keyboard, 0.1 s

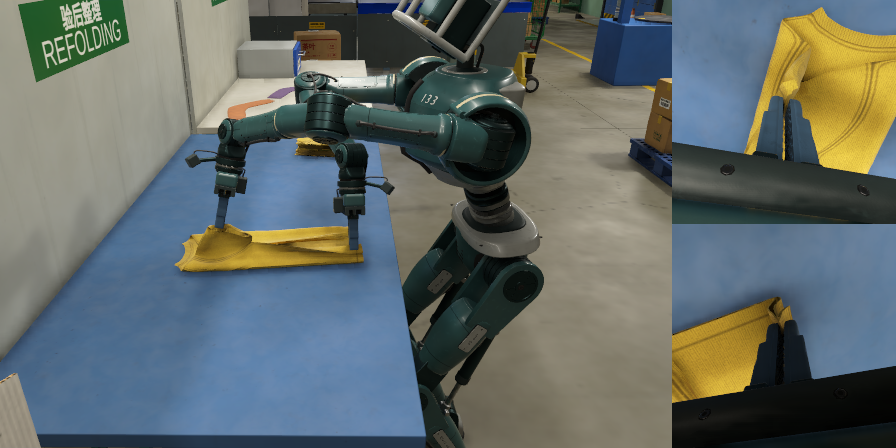R 37 631 1198, 2 93 -35, 8 -36 -93, 3. L -274 570 1198, -21 94 -26, -15 23 96, 5. Base. Camera 1477, 0 43 90, 100 1 0

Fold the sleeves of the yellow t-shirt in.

R> f2 w3 k2 x3 L> a1 f6 w10 k1 j1 z2
